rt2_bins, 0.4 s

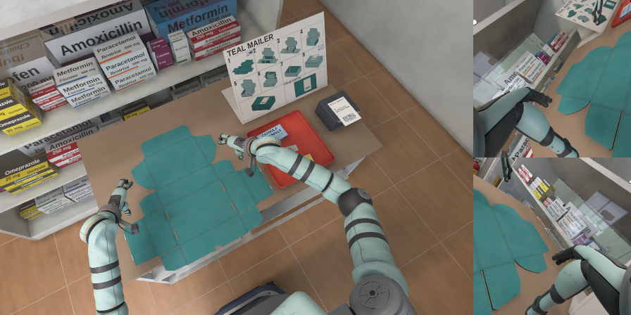R 673 -189 806, 22 11 -97, 88 41 25, 81, tips 13 -10 103, 18 89 104, 3 90 105. L 670 188 808, 22 -10 -97, -88 40 -24, 81, tips 13 10 103, 18 -89 104, 3 -90 105. Base. Camera 258 2 1719, 38 -20 -91, -46 -89 0

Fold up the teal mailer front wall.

0 127 128 127 129 129 128 10 128 137 130 128 122 130 128 125 129 128 127 127 128 128 128 11 128 119 130 128 134 130 128 131 129 128 128 128
